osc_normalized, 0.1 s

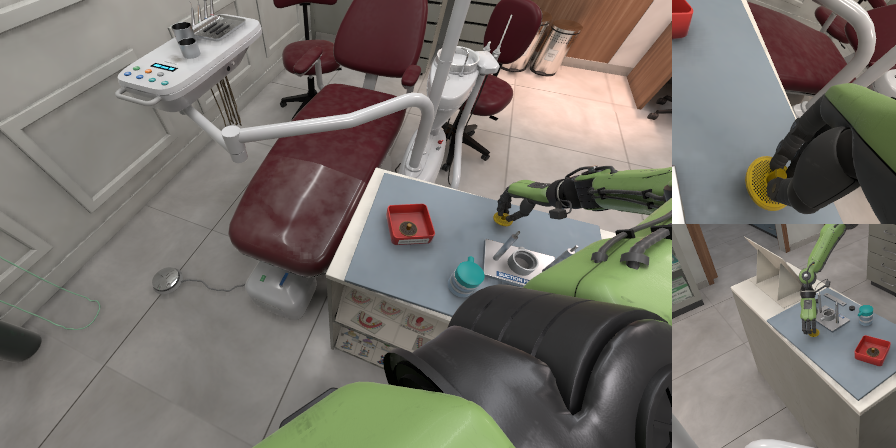R 290 -681 58, 0 0 -100, 100 -9 0, 5, tips 15 37 124, 21 59 126, 4 57 126, -13 68 121. Base. Camera 113 -39 684, 50 -30 -81, -52 -86 0

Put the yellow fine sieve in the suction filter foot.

[0.002, -0.002, 0.077, 0.000, 0.000, 0.000, 1.00, 0.000, 0.000, 0.000, 0.000, 0.000, 0.000, 0.000, 0.000, 0.000, 0.000, 0.000, 0.000, 0.000, 0.000, 0.000]
